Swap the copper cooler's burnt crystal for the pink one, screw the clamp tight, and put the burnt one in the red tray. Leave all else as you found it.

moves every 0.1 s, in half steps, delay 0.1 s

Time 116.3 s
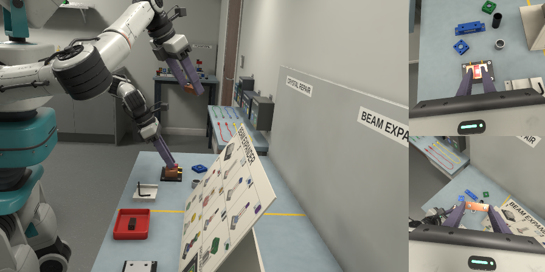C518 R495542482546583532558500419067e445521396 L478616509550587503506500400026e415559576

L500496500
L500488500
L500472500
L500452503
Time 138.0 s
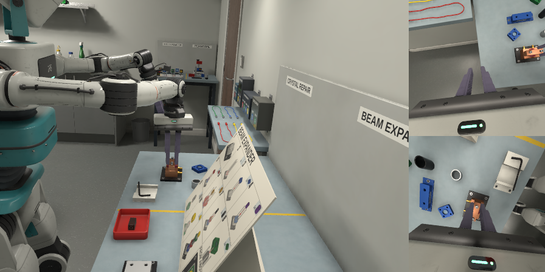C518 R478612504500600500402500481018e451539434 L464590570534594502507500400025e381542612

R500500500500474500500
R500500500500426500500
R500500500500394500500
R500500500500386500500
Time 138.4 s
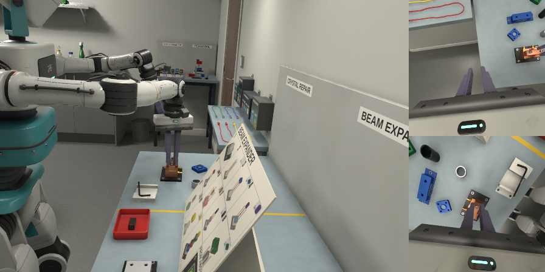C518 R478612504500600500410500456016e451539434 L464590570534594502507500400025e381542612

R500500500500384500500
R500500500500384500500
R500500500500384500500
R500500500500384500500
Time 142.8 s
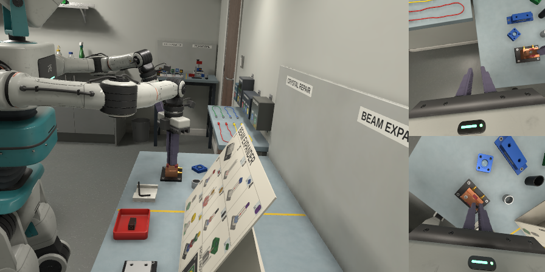C518 R478612504500600500555500417009e451540434 L464590570534594502507500400025e381542612

R500500500500616500500
R500500500500616500500e499496496
R500500500500616500500
R500500500500616500500
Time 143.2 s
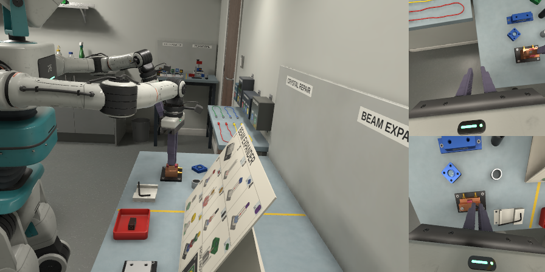C518 R478612504500600500470500405009e451540434 L464590570534594502507500400025e381542612

R500500500500616500500
R500500500500614500500
R500500500500588500500
R500500500500542500500
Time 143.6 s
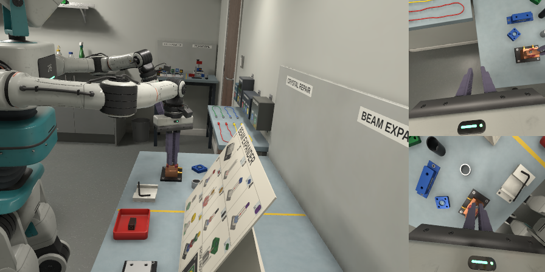C518 R478612504500600500407500462009e451540434 L464590570534594502507500400025e381542612

hold
R500500500500502500500
hold
hold
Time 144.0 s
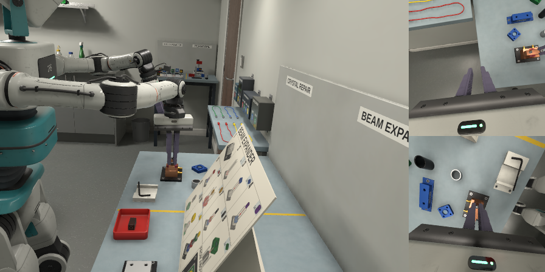C518 R478612504500600500402500481009e451540434 L464590570534594502507500400025e381542612

R500500500500498500510
R500500500500498500507
R500500500500500500500
hold
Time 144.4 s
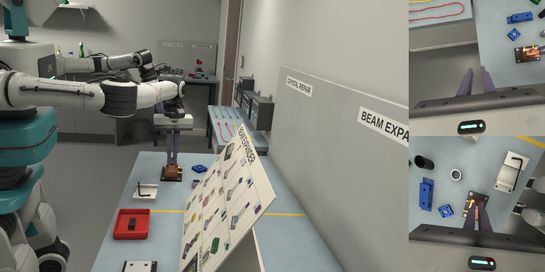C518 R478612504500600500402500480009e451540434 L464590570534594502507500400025e381542612

hold
hold
R500500500500474500500
R500500500500426500500
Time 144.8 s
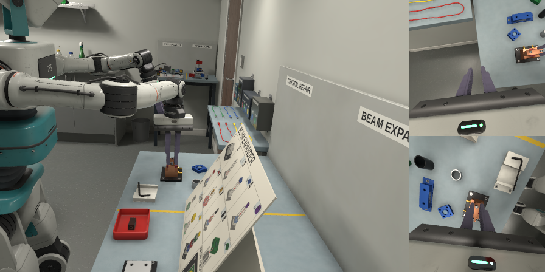C518 R478612504500600500402500480016e451540434 L464590570534594502507500400025e381542612

R500500500500394500500
R500500500500386500500
R500500500500384500500
R500500500500384500500
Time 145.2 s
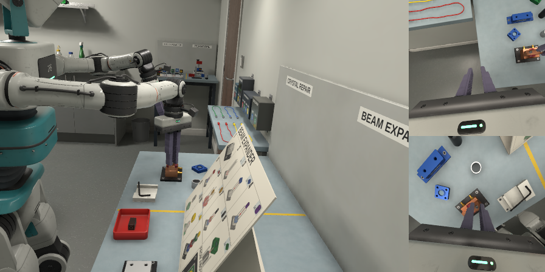C518 R478612503500600500438500422016e451540434 L464590570534594502507500400025e381542612

R500500500502384499500
R500500500502384499500
R500500500500384500500
R500500500500386500500
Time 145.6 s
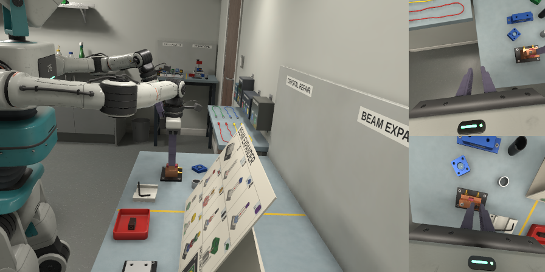C518 R478612503500600500522500402016e451540433 L464590570534594502507500400025e381542612

R500500500500386500500
R500500500500384500500
R500500500500384500500
R500500500500384500500
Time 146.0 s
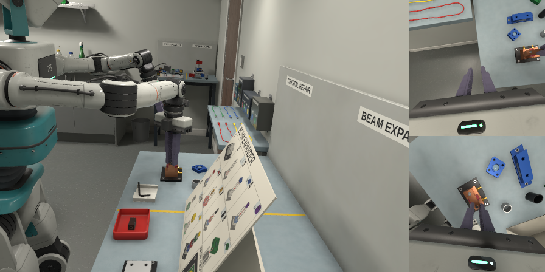C518 R478612503500600500589500455016e451540434 L464590570534594502507500400025e381542612

R500500500500384500500
R500500500500384500500
R501500502500384500500
R501500502500384500500
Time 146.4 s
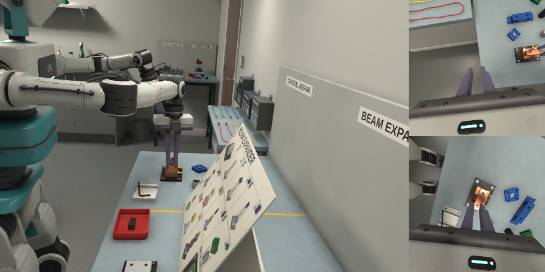C518 R478612503500600500591500541016e451540434 L464590570534594502507500400025e381542612

R500500500500384500500
R500500500500384500500
R500500500500386500500
R500500500500386500500
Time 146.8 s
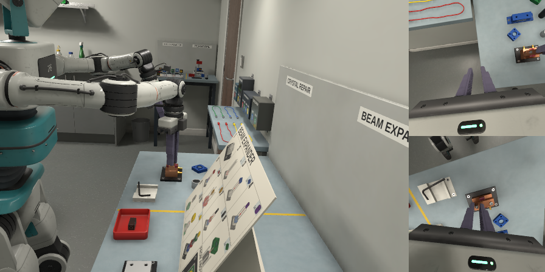C518 R478612504500600500526500597016e451539434 L464590570534594502507500400025e381542612

R500500500500384500500
R500500500500384500500
R500500500500410500484
R500500500500458500500
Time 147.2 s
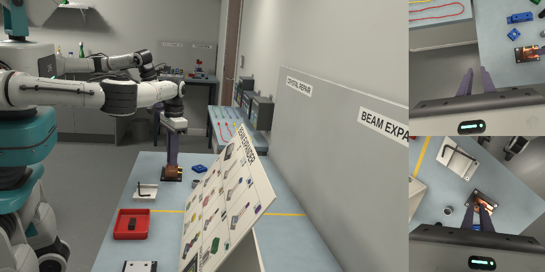C518 R478612504500600500442500581016e451539434 L464590570534594502507500400025e381542612

hold
hold
hold
R500500500500500500500
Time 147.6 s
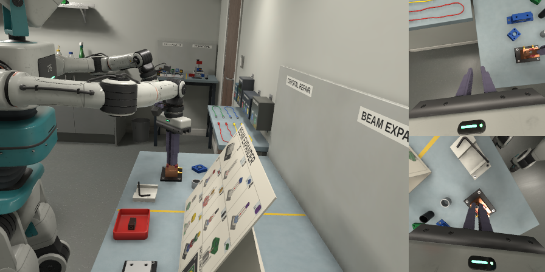C518 R478612504500600500428500569009e451539434 L464590570534594502507500400025e381542612

R500500500500526500500
R500500500500574500500
R500500500500604500500
R500500500500614500500
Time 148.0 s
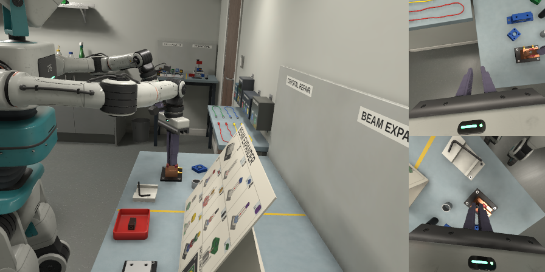C518 R478612504500600500448500586009e451539434 L464590570534594502507500400025e381542612

R500500500500616500500
R500500500500616500500
R500500500500616500500
R498500501500616500500
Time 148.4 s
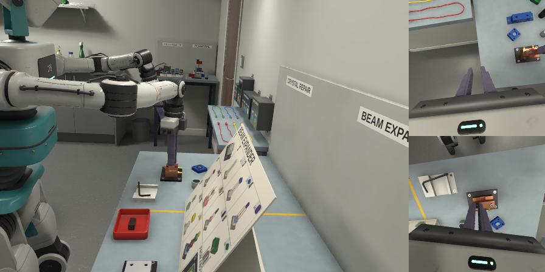C518 R478612504500600500533500594009e451540434 L464590570534594502507500400025e381542612

R498500501500616500500
R498500501500614500500
R498500501500614500500
R500500500500616500500
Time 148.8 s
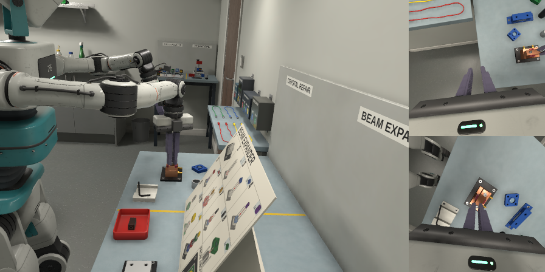C518 R478612503500600500594500534009e451540434 L464590570534594502507500400025e381542612

R500500500500616500500
R500500500500616500500e500496500
R501500502500616500500
R501500502500616500500
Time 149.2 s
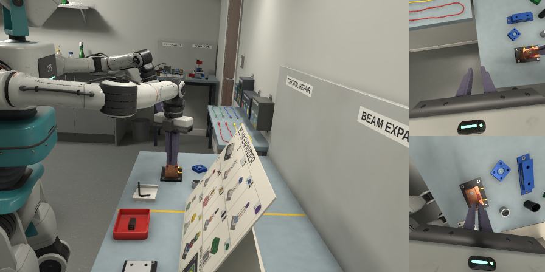C518 R478612503500600500586500449009e451540434 L464590570534594502507500400025e381542612

R501500502502616499500
R500500500502616499500
R500500500500616500500
R500500500500616500500
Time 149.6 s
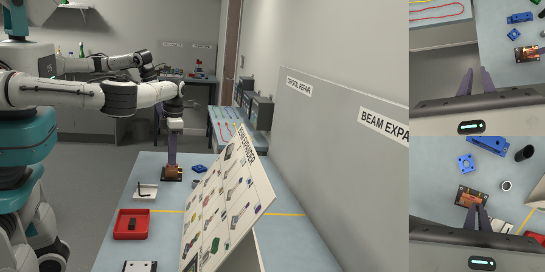C518 R478612504500600500514500401009e451540434 L464590570534594502507500400025e381542612

R500500500500616500500
R500500500500616500500
R500500500500616500500e501492502
R500500500500616500500 Le498502501
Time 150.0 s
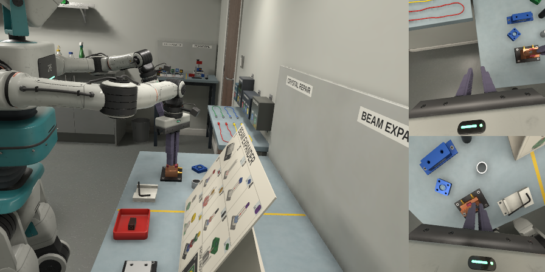C518 R478612504500600500432500427009e451541434 L464590570534594502507500400025e381542612

R500500500500588500500
R500500500500542500500
hold
hold
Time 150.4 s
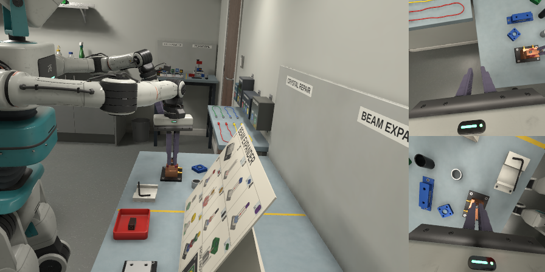C518 R478612504500600500402500480009e451539434 L464590570534594502507500400025e381542612

R500500500500500500510
R500500500500500500507
hold
hold
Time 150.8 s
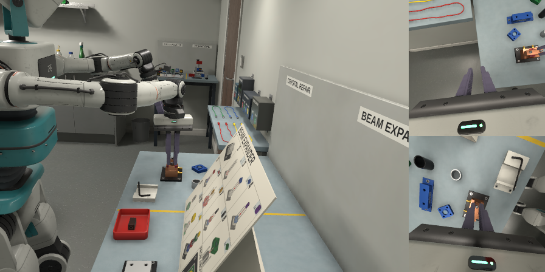C518 R478612504500600500402500481018e451539434 L464590570534594502507500400025e381542612

R500500500500490500500
R500500500500450500500
R500500500500408500500
R500500500500388500500
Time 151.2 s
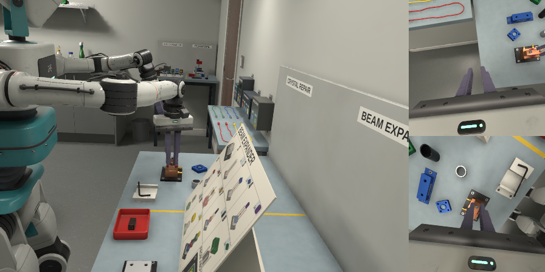C518 R478612504500600500410500456016e451539434 L464590570534594502507500400025e381542612

R500500500500384500500
R500500500500384500500
R500500500500384500500
R500500500500384500500
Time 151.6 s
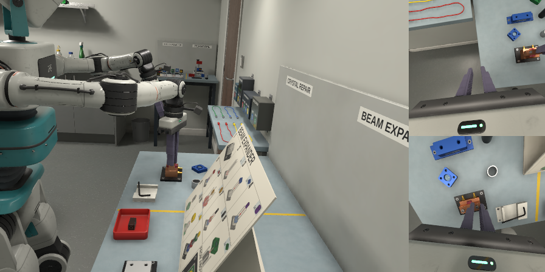C518 R478612504500600500477500403016e451539434 L464590570534594502507500400025e381542612

R500500500500384500500
R500500500500384500500
R500500500500386500500
R500500500500386500500
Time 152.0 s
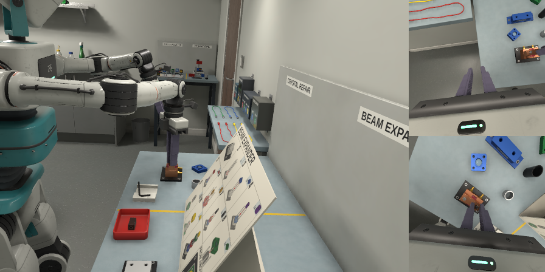C518 R478612504500600500561500421016e451539434 L464590570534594502507500400025e381542612

R500500500500384500500
R500500500500384500500
R500500500500384500500
R500500500500384500500
